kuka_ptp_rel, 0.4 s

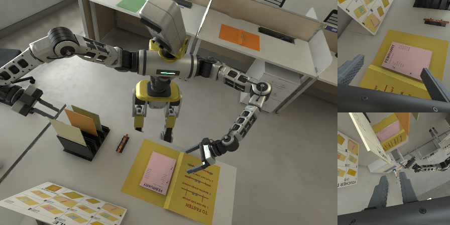R joints 146 38 125 72 48 111 55, 341 -481 372, 27 85 -45, -86 42 28, 23. L joints 110 43 -126 94 -28 38 -97, 500 96 236, 11 -73 -68, -93 17 -33, 110. Torso joints 463. Base. Camera 807 -174 1064, -56 19 -80, 9 98 17

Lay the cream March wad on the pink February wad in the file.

R: PTP_REL {A1 1.89, A2 18.86, A3 6.46, A4 -20.24, A5 -8.83, A6 2.87, A7 -6.98}
L: PTP_REL {A1 -0.07, A2 0.02, A3 0.06, A4 -0.13, A5 0.06, A6 0.12, A7 -0.09}
